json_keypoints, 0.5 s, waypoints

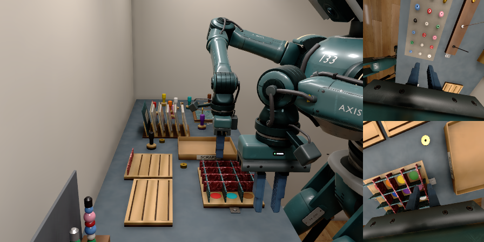R 356 -40 71, 1 0 -100, -8 -100 0, 20. L 330 363 152, 1 0 -100, 100 1 1, 20. Base. Camera 495 853 466, -2 -95 -32, -100 2 2
{"right": {"points": [355.7, -40.4, 191.4, 357.9, -19.9, 71.5, 354.8, -59.9, 71.3]}, "left": {"points": [329.2, 363.4, 272.4, 350.3, 363.4, 152.5, 310.2, 362.9, 152.2]}, "base": [0.0, 0.0, 0.000]}

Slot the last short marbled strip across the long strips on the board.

{"right": {"points": [460.8, -52.7, 188.7, 473.0, -36.3, 68.8, 448.9, -68.4, 68.7]}, "left": {"points": [329.7, 363.4, 272.2, 350.7, 363.4, 152.4, 310.6, 362.9, 152.1]}, "base": [0.0, -0.2, 0.000]}
